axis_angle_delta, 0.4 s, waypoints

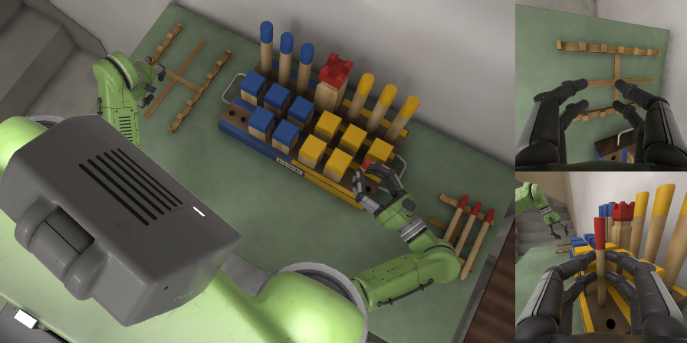R 459 -187 142, 41 91 -1, 91 -41 0, 10, tips 18 -13 147, 18 13 147, -18 13 147, -18 -13 147. L 422 396 102, 37 17 -91, 93 -6 37, 38, tips 18 27 147, 18 -27 147, -18 -27 147, -18 27 146. Base. Camera 50 -157 1199, 26 17 -95, 50 -87 -2

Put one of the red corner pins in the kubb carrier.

right position: 0.0 0.0 -0.1; rotation: 0.14 0.97 0.20 0.2; gripper: 2.1; thumb: 0.0 -0.6 0.0; index: 0.0 0.7 0.0; middle: 0.0 0.7 0.0; ring: 0.0 -0.6 0.0
left position: 0.0 0.0 0.0; gripper: 3.8; thumb: 0.0 0.0 0.0; index: 0.0 0.0 0.0; middle: 0.0 0.0 0.0
base: 0.0 0.0 0.0
